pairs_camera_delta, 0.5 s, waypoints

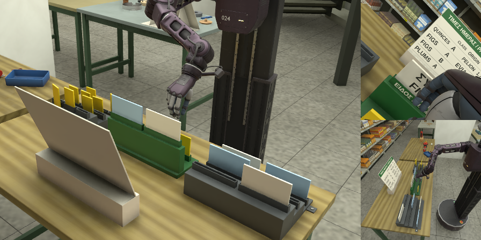R -1 -21 1265, -11 91 41, -61 26 -75, 17, tips 13 24 105, 19 54 106, 4 54 106, -9 34 55, -18 33 50. Base. Camera 731, 4 -89 -46

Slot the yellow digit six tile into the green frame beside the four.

position x=-91 y=-62 z=+43 rotation rx=+0.5 ry=+3.5 rz=+0.4 grip=+1 thumb thumb_x=+0 thumb_y=-1 thumb_z=+0 index index_x=+0 index_y=+0 index_z=+0 middle middle_x=+1 middle_y=+0 middle_z=-1 ring ring_x=+0 ring_y=+0 ring_z=+0 little little_x=+0 little_y=+0 little_z=+0
